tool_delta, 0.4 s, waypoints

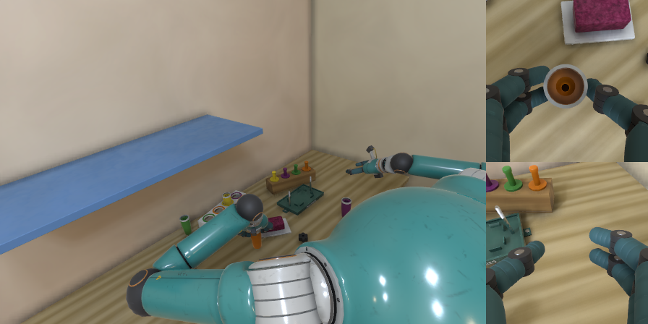R 415 599 998, -37 49 79, 91 0 42, 43, tips 0 -30 145, 12 29 147, -12 30 147. L -31 616 689, 1 84 55, 100 0 -2, 30, tips 0 24 145, 12 -23 146, -12 -24 147. Base. Camera 745, -5 45 89, 99 12 0

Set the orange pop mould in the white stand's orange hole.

R500500500500500500501t500500500i500500500m500500500 L569450505505498491485t500486495i500511497m500512497
